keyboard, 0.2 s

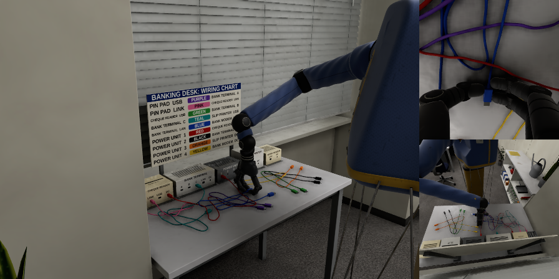R 176 719 1468, 4 99 11, -64 -6 77, 11, tips 0 -20 158, 15 11 159, -15 16 160. Camera 721, -1 29 96, 100 2 0

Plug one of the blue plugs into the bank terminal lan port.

> x11 thumb 0 9 -5 index 0 -2 -3 middle 0 -7 -2
